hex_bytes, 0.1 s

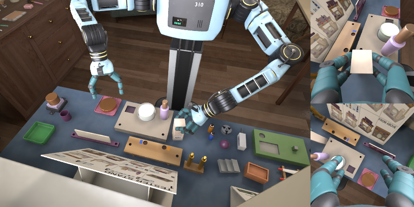R -194 539 503, 9 93 -36, -97 0 -23, 89, tips 19 -53 131, 19 53 131, -19 53 131, -19 -53 131. L 109 684 437, -70 72 -1, -1 0 100, 35, tips 18 25 130, 19 -26 131, -19 -26 131, -19 25 130. Base. Camera 792, 0 77 63, 100 0 0

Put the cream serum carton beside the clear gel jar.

80080080080080080034E8008008008008008008008008008008008008518047AE800800800D11800800800800800800800800800800800800800800800
